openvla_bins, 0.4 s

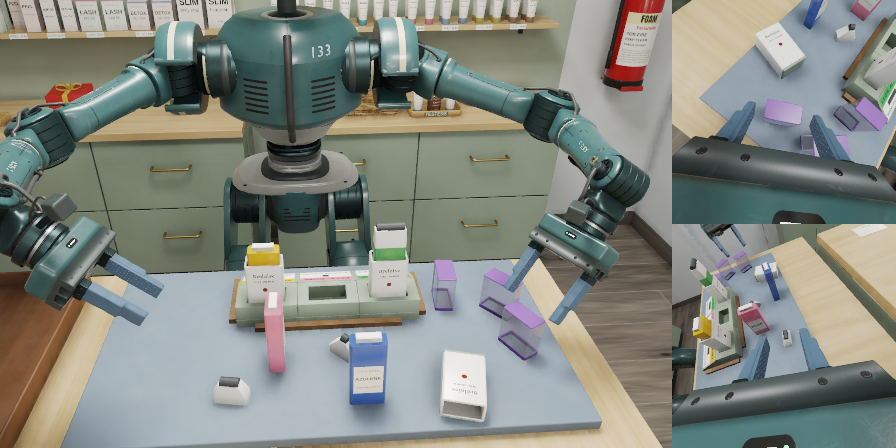R -239 95 694, 82 53 23, -10 52 -85, 43. L 296 112 833, -54 83 14, -51 -45 73, 77. Base. Camera 640, 0 -85 -52

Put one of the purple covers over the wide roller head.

128 128 128 128 128 128 99 119 146 133 128 128 128 178 128 128 128
